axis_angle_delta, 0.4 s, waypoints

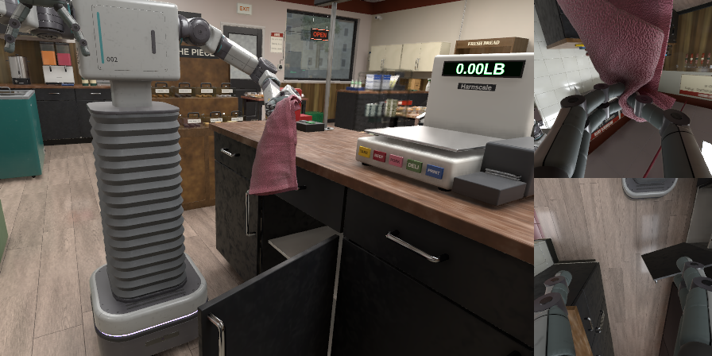R 489 -251 1224, 0 0 -100, 0 100 0, 126, tips 0 -75 146, 12 74 147, -12 74 147. L 578 319 1076, 76 -65 -9, 65 74 13, 0, tips 0 12 145, 12 -5 144, -12 -6 146. Camera 1464 -238 1185, -82 49 -30, 50 86 3

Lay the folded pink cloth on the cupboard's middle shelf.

right position: 0.0 0.0 0.0
left position: 3.2 2.7 -10.5; rotation: 0.72 0.06 0.69 27.0; gripper: 0.0; thumb: 0.0 -3.3 -2.1; index: 0.0 2.4 -1.2; middle: 0.0 2.5 -1.5
